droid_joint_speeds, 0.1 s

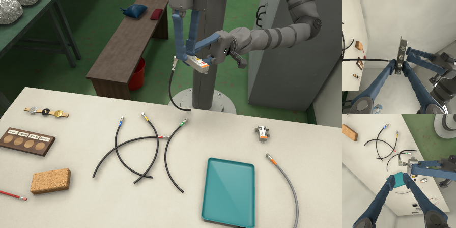R joints 100 11 -81 62 121 -117 26, 685 -49 331, 26 0 -96, -86 44 -24, 23. L joints 41 28 -59 104 -48 -22 13, 638 -42 281, 73 -64 26, -20 17 97, 16. Camera 1228 13 753, -61 -13 -78, -16 99 -4

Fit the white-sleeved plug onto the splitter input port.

[-0.04, -0.06, 0.16, -0.13, 0.16, -0.38, -1.05, 0.81, 0.00, 0.00, 0.00, 0.00, 0.00, 0.00, 0.00, 1.00]
